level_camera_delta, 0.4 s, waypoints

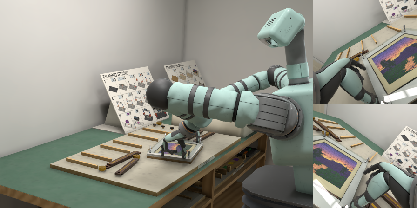R 151 517 1787, -9 97 -25, -92 2 39, 44, tips 9 -3 104, 17 79 106, 5 29 79. L 81 516 1567, 6 97 22, 98 -1 -21, 44, tips 8 2 104, 17 -80 106, 4 -29 78. Base. Camera 560, 1 20 98, 100 -4 0

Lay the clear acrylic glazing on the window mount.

R503500509500500500498t507501500i502498500m499501501 L498500491500500499499t506498501i502500500m500500500 B500500500
